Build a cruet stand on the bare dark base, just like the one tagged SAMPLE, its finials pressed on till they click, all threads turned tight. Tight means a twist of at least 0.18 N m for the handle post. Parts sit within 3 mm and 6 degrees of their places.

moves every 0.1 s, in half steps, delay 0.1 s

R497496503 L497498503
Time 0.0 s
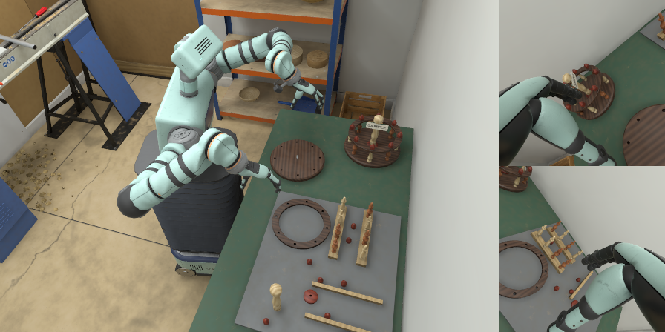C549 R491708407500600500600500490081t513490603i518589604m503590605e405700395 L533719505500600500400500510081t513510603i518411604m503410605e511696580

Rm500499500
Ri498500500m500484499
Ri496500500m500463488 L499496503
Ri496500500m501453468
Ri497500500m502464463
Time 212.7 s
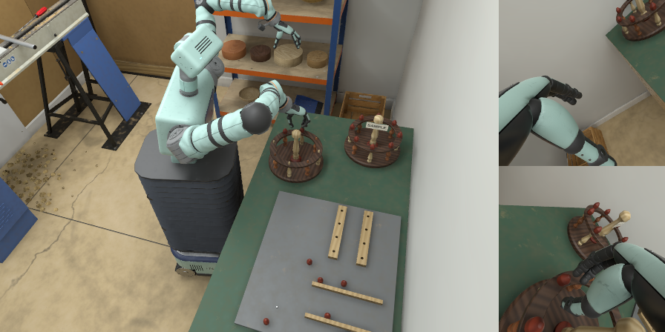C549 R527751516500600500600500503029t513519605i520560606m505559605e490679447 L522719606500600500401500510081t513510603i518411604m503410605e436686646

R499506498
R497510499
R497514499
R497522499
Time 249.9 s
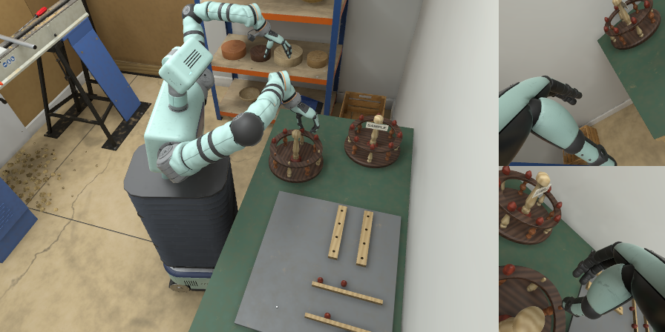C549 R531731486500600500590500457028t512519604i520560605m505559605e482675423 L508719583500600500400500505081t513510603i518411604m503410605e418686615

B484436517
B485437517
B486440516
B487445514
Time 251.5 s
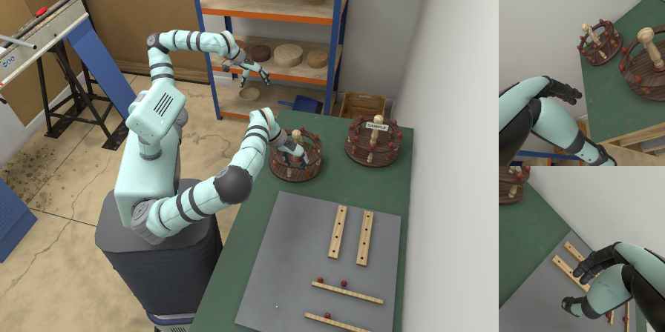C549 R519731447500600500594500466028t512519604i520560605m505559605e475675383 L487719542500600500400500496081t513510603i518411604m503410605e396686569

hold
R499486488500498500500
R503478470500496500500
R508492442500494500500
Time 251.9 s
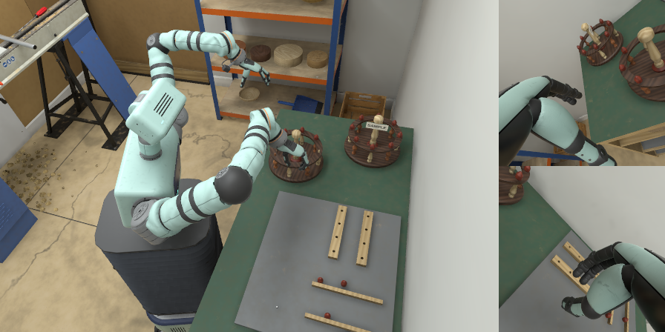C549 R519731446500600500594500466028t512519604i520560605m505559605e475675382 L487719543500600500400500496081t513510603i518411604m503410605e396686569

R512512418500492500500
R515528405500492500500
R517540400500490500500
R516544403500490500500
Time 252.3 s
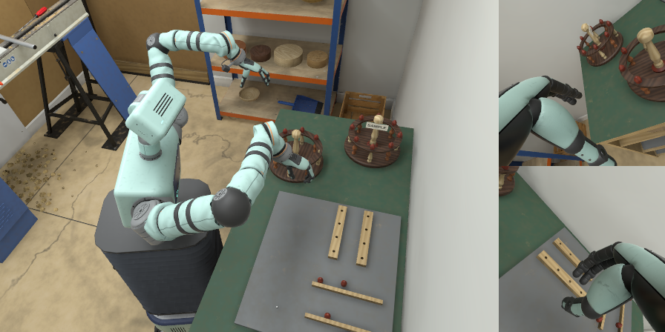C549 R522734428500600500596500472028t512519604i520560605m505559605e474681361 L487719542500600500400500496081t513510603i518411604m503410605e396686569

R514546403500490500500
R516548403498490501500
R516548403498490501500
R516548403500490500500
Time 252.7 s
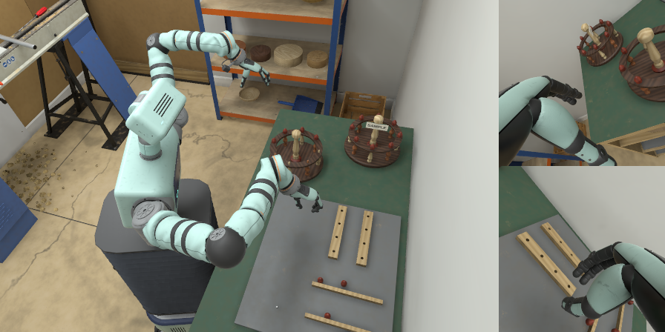C549 R527745407500600500598500480028t512519604i520560605m505559605e468692343 L487719542500600500400500496081t513510603i518411604m503410605e396686569

R515548405500490500500
R515550405500492500500
R515552407500492500500
R514556412500492500500
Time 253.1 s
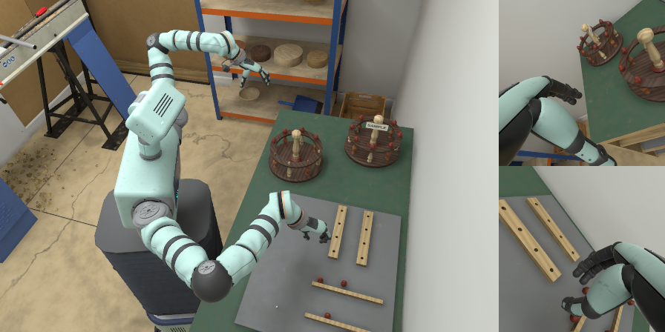C549 R531757386500600500599500487028t512519604i520560605m505559605e459700330 L487719542500600500400500496081t513510603i518411604m503410605e396686569

R512558420500494500500
R510556442
R505548466
R500526485
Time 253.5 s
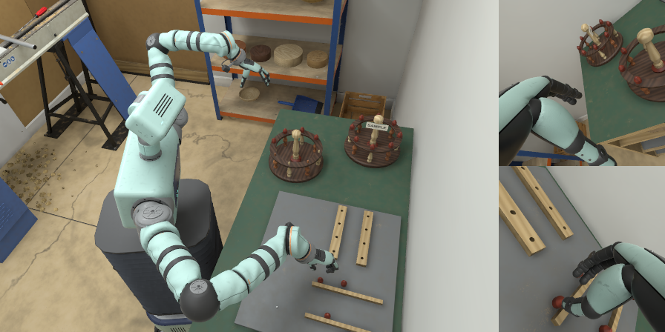C549 R533769371500600500600500491028t512519604i520560605m505559605e455706326 L487719542500600500400500496081t513510603i518411604m503410605e396686569

R499506496
hold
hold
hold
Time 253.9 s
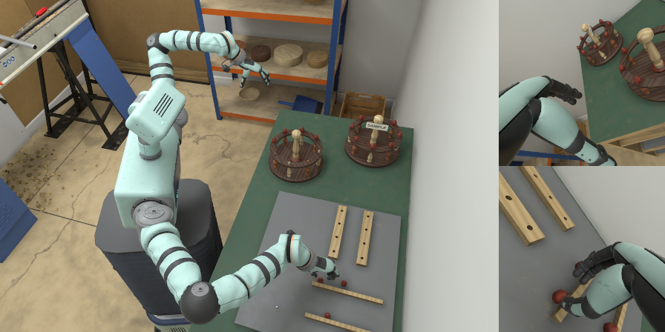C549 R534772370500600500600500491028t512519604i520560605m505559605e455706326 L487719542500600500400500496081t513510603i518411604m503410605e396686569

hold
R496496501
hold
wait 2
R496512499
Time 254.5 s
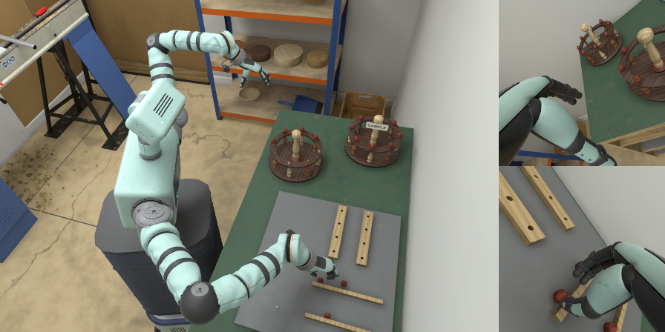C549 R533772370500600500600500491028t512519604i520560605m505559605e455706326 L487719542500600500400500496081t513510603i518411604m503410605e396686569

R493528498
R493534498
R496532499
R498518501
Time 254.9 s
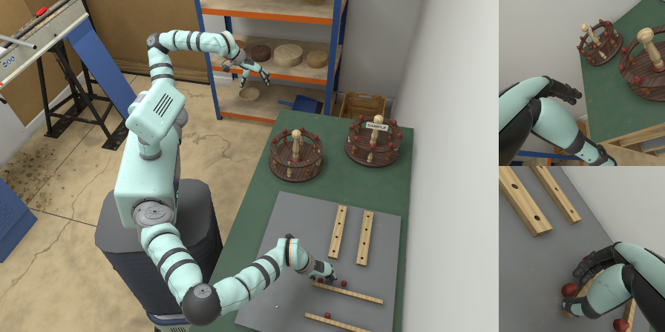C549 R533778370500600500600500491028t512519604i520560605m505559605e456708325 L487719542500600500400500496081t513510603i518411604m503410605e396686569

hold
R498498499
Rt500502500i500497500m500497500
Rt500504500i500495500m500495500
Rm500495500
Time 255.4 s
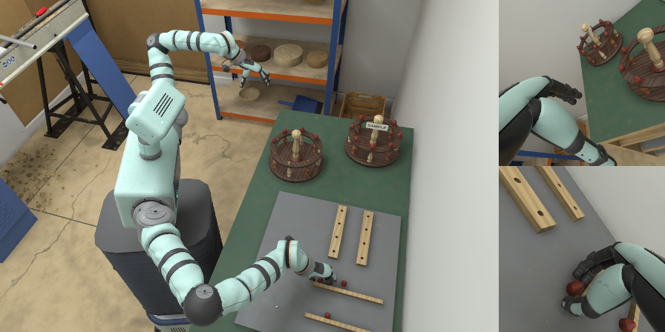C549 R533780370500600500600500491024t513520604i520557605m505557605e456710326 L487719542500600500400500496081t513510603i518411604m503410605e396686569

Rt499504500i500495500m500495500
Rt499504500i500495500m500496500
hold
Rt500504500
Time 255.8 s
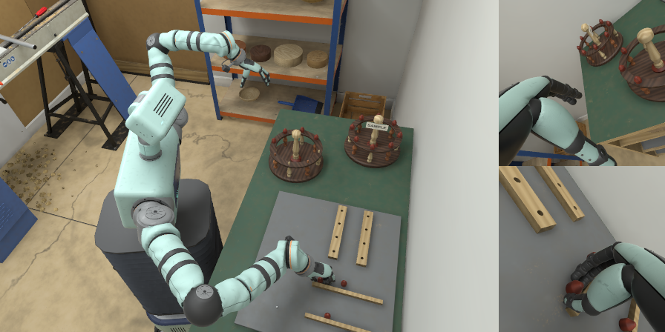C549 R533780370500600500600500491015t513525604i520552605m505552605e456710326 L487719542500600500400500496081t513510603i518411604m503410605e396686569

Ri500498499m500498499
Rt500503499
R498492501t500503499i500497499m500496499
R498488501
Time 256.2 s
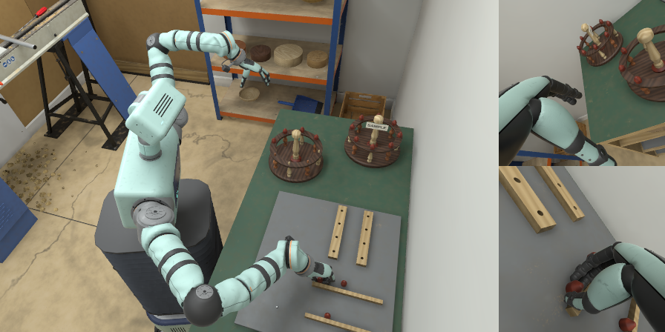C549 R533780370500600500600500491013t513526604i520551605m505551605e456709326 L487719542500600500400500496081t513510603i518411604m503410605e396686569

R498486501t500504499
R498482499t501505499
R498480499
R498480501
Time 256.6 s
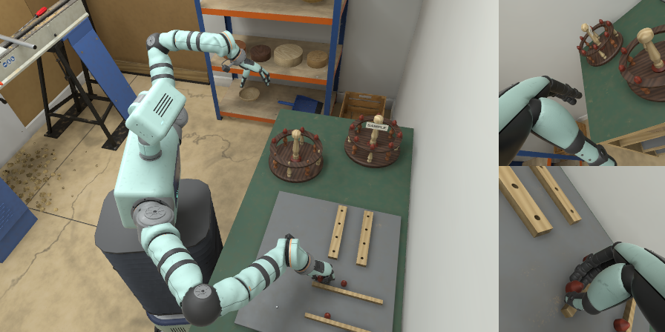C549 R533776370500600500600500491012t513526604i520550605m505550605e455708325 L487719542500600500400500496081t513510603i518411604m503410605e396686569

R500486500
hold
R498496499
hold
R498494501
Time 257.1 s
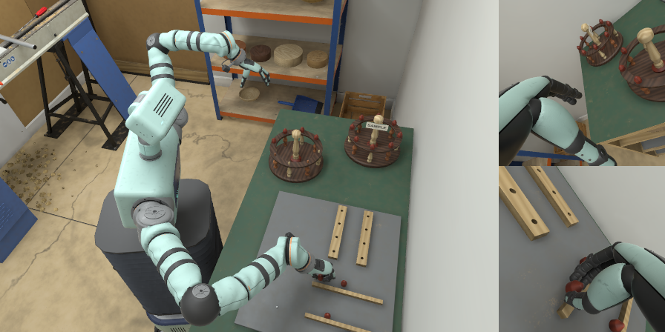C549 R533775370500600500600500491012t513526604i520550605m505550605e455708325 L487719542500600500400500496081t513510603i518411604m503410605e396686569

R496482509499496498500e501488504
R493470522499494498500
R485462547500492500500
R479460572500490500500
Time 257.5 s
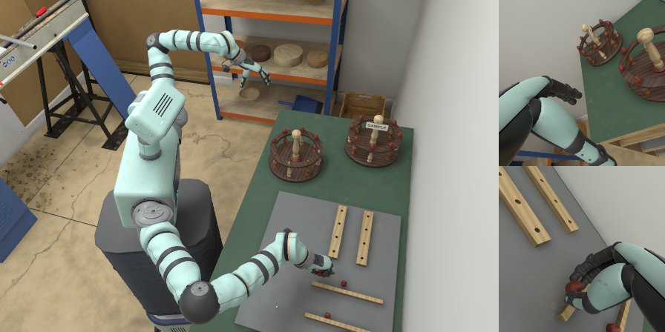C549 R531770375501600500600499495012t513526604i520550605m505550605e456705326 L487719542500600500400500496081t513510603i518411604m503410605e396686569

R478462589500488500500
R476468599501486502500t500506498i499497499
R475472602500484500500
R473476602500486500500
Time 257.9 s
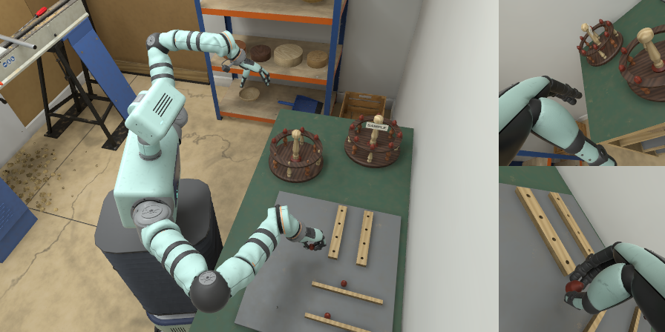C549 R526763396501600499600499505011t513527604i520550605m505550605e463703333 L487719542500600500400500496081t513510603i518411604m503410605e396686569

R473478602500486500500t501507498i499496499m500497498e547482552
R473478604502486499500
R473480602502486499500
R471480603501486502500m500497499
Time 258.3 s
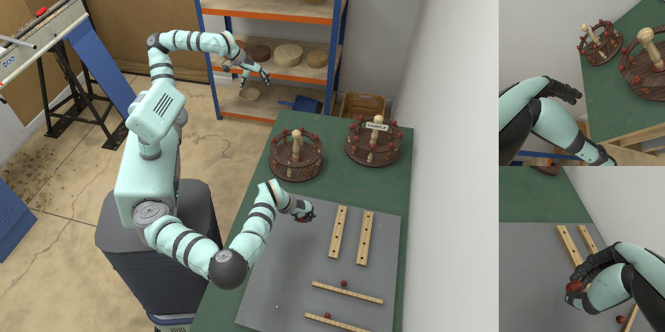C549 R521759419501600500599499516011t513527604i520550605m505550604e473699345 L487719542500600500400500496081t513510603i518411604m503410605e396686569

R473480602500484500500
R473478602502484499500
R473478602502486499500
R473480602502486499500
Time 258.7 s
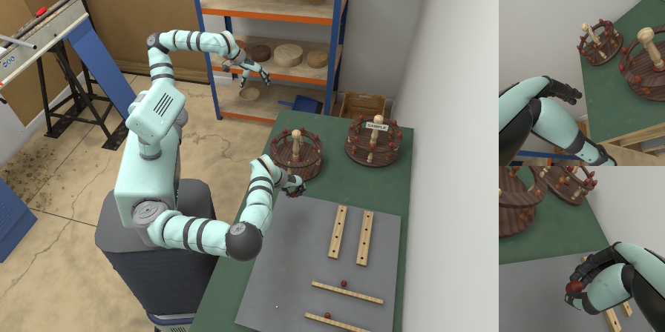C549 R515755442500600499596500527011t513527604i520550605m505550605e482696362 L487719542500600500400500496081t513510603i518411604m503410605e396686569

R472482600502486499500
R472480600502486499500
R473484602500486500500
R472488600502486499500
